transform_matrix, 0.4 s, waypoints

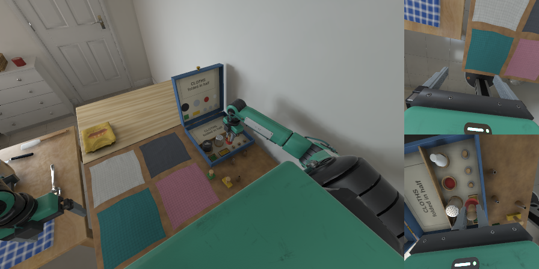R 521 -471 907, 0 1 -100, -100 0 0, 23. L 419 254 1076, 1 0 -100, 1 -100 0, 110. Base. Head -31 49. Camera 121 -42 1577, 56 -34 -75, -52 -85 0
right matrix: 0.002 -1.000 -0.001 0.521 -1.000 -0.002 0.007 -0.471 -0.007 0.001 -1.000 0.907; gripper: 0.023
left matrix: 1.000 0.005 0.005 0.419 0.005 -1.000 -0.002 0.254 0.005 0.002 -1.000 1.076; gripper: 0.110
base: 0.000 0.000 0.000
head: -0.548 0.848

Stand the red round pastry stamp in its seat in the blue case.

right matrix: 0.001 -1.000 0.003 0.577 -1.000 -0.001 0.004 -0.519 -0.004 -0.003 -1.000 0.902; gripper: 0.018
left matrix: 1.000 0.005 0.005 0.418 0.005 -1.000 -0.003 0.254 0.005 0.003 -1.000 1.075
